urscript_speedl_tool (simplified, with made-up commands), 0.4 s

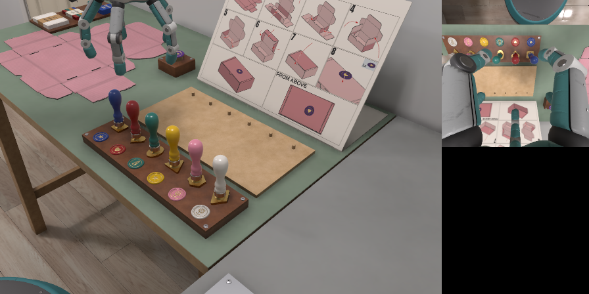R -148 318 700, 0 100 0, 15 0 99, 130, tips 0 -74 147, 70 -23 147, 43 59 147, -43 59 147, -69 -22 147. Camera 527, 1 61 79, 100 -1 0

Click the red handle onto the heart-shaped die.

speedl(in_tool([0.000, 0.000, 0.000, 0.00, 0.00, 0.00]), a=5)
rq_move(0)
set_thumb([0.000, -0.027, 0.000])
set_index([0.029, -0.009, -0.001])
set_middle([0.017, 0.025, -0.002])
set_ring([-0.016, 0.025, -0.002])
set_little([-0.030, -0.009, -0.002])
